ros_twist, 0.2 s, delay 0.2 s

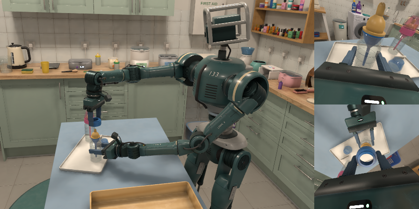R 604 -180 216, 1 0 -100, 76 65 1, 56. L 606 -184 70, 62 -76 -17, -77 -63 0, 57. Base. Camera 990 1018 774, -48 -80 -35, -86 50 4

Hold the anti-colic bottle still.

right_twist: {linear: {x: 0.000, y: -0.002, z: -0.094}, angular: {x: 0.00, y: -0.01, z: 0.02}}
right_gripper: {position: 0.053}
left_twist: {linear: {x: 0.000, y: 0.000, z: 0.000}, angular: {x: 0.00, y: 0.00, z: 0.00}}
left_gripper: {position: 0.051}
cmd_vel: {linear: {x: 0.000, y: 0.000}, angular: {z: 0.00}}
